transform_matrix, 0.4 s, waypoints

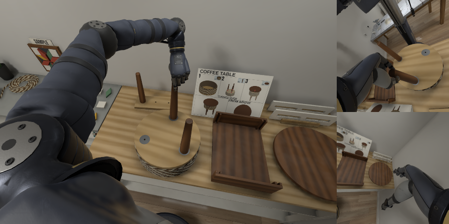R 443 -303 1450, 0 0 -100, 100 0 0, 96, tips 15 -12 123, 21 106 124, 4 106 125, -13 107 122, -28 104 102. L 542 336 1170, 1 -2 -100, 72 69 0, 10, tips 18 -29 124, 16 -65 125, 6 -45 63, -10 -43 56, -22 -42 51. Base. Head 37 52. Camera 111 45 1643, 49 37 -78, 60 -80 0
right matrix: 0.001 1.000 0.000 0.443 1.000 -0.001 0.000 -0.303 0.000 0.000 -1.000 1.450; gripper: 0.096; thumb: 0.015 -0.012 0.123; index: 0.021 0.106 0.124; middle: 0.004 0.106 0.125; ring: -0.013 0.107 0.122; little: -0.028 0.104 0.102
left matrix: -0.690 0.724 0.011 0.542 0.723 0.690 -0.015 0.336 -0.019 -0.002 -1.000 1.170; gripper: 0.010; thumb: 0.018 -0.029 0.124; index: 0.016 -0.065 0.125; middle: 0.006 -0.045 0.063; ring: -0.010 -0.043 0.056; little: -0.022 -0.042 0.051
base: 0.000 0.000 0.000
head: 0.648 0.901

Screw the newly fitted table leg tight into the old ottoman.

right matrix: 0.000 1.000 -0.001 0.442 1.000 0.000 0.000 -0.303 0.000 -0.001 -1.000 1.450
left matrix: -0.399 0.917 -0.003 0.542 0.917 0.399 -0.004 0.338 -0.002 -0.004 -1.000 1.170; gripper: 0.000; thumb: 0.017 -0.062 0.110; index: 0.021 -0.031 0.109; middle: 0.006 -0.045 0.062; little: -0.022 -0.041 0.051
head: 0.647 0.901
